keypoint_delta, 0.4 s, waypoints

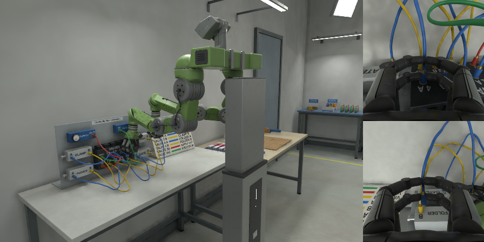R -175 376 1619, -1 100 1, -66 0 -75, 0, tips 18 -8 132, 18 7 131, -18 11 130, -18 -12 130. L -337 451 1535, -14 99 -9, -63 -16 -76, 0, tips 18 9 131, 18 -6 132, -18 -11 130, -18 11 130. Base. Camera 578, 0 16 99, 100 2 0

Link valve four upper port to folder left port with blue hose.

R498500500503500501503501501t500522481i500468471m500472477r500529476 L498500501489497485513503514t500508499i500488499m500494500r500506501 B500500500
